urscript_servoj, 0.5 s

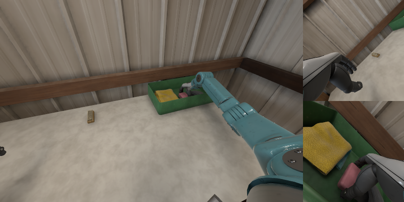R joints 52 49 -12 53 49 -60 -8, 605 -589 30, 2 -1 -100, 97 -23 2, 80, tips 15 1 125, 22 95 126, 4 96 125. L joints 42 67 -30 132 43 -54 39, 522 243 176, 38 -14 -91, -86 31 -41, 37, tips 15 -21 124, 21 -73 125, 4 -73 125. Torso joints 242. Base. Head -32 38. Camera 168 -46 509, 67 -42 -62, -53 -85 0
servoj([0.9100, 0.8510, -0.2056, 0.9292, 0.8478, -1.0458, -0.1407]) # right
rq_move(42) # right
set_thumb([0.015, 0.001, 0.125]) # right
set_index([0.022, 0.095, 0.126]) # right
set_middle([0.004, 0.096, 0.125]) # right
servoj([0.7338, 1.1766, -0.5197, 2.3058, 0.7478, -0.9419, 0.6893]) # left
rq_move(156) # left
set_thumb([0.015, -0.021, 0.124]) # left
set_index([0.021, -0.073, 0.125]) # left
set_middle([0.004, -0.073, 0.125]) # left
set_torso([0.242])
set_base([0.000, 0.000, 0.0000])
set_head([-0.5580, 0.6641])

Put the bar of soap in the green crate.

servoj([0.9041, 0.8397, -0.2063, 0.9090, 0.8467, -1.0226, -0.1509]) # right
rq_move(82) # right
set_thumb([0.016, 0.020, 0.125]) # right
set_index([0.020, 0.083, 0.127]) # right
set_middle([0.004, 0.090, 0.125]) # right
rq_move(155) # left
set_thumb([0.015, -0.020, 0.124]) # left
set_head([-0.5564, 0.6641])
